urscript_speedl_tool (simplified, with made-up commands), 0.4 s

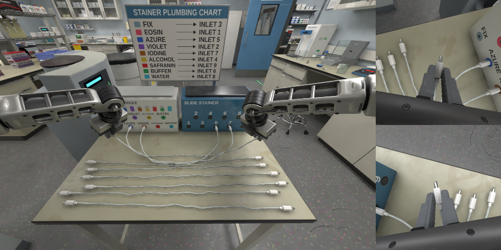R 293 362 399, 44 87 24, 49 0 -87, 12. L -318 347 399, -44 87 24, 49 0 87, 12. Base. Head 0 37. Camera 462, 0 60 80, 100 0 0

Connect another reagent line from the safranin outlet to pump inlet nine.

right: speedl(in_tool([0.047, -0.037, -0.052, 0.35, 0.01, -0.61]), a=5)
right: rq_move(254)
left: speedl(in_tool([-0.072, 0.091, -0.086, -0.37, 0.00, 0.61]), a=5)
left: rq_move(254)
set_base([0.000, 0.000, 0.000])
set_head([0.00, 0.00])
